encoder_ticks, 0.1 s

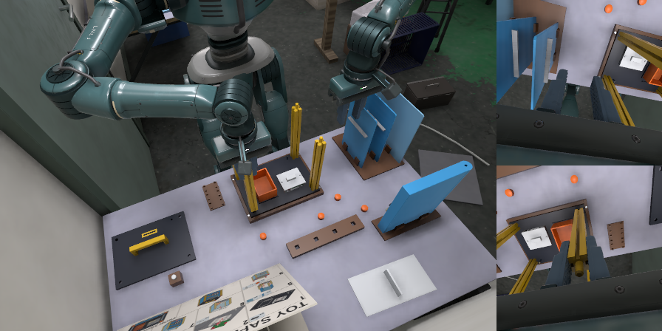R joints 84 33 -89 96 -95 88 63, 474 -123 221, 0 0 -100, 0 -100 0, 20. L joints 107 40 -117 110 97 -70 66, 425 165 224, 0 0 -100, 0 -100 0, 32. Torso joints 472. Base. Camera 843 -202 768, -57 13 -81, 35 93 -10
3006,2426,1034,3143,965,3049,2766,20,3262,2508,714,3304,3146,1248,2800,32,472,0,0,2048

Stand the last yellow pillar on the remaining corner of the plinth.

3000,2426,1032,3141,960,3043,2769,0,3262,2508,714,3304,3146,1248,2800,32,472,0,0,2048
